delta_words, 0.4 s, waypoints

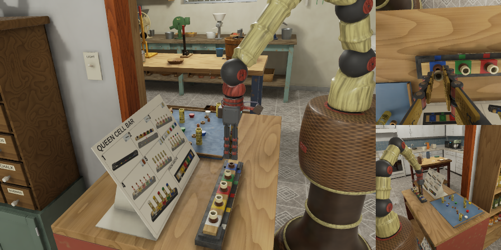R 132 496 855, 0 100 0, -31 0 -95, 19. Base. Camera 595, -2 42 91, 100 4 0

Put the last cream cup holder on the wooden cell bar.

R left 1 down 16 tipaway 0 close 9 B500500500
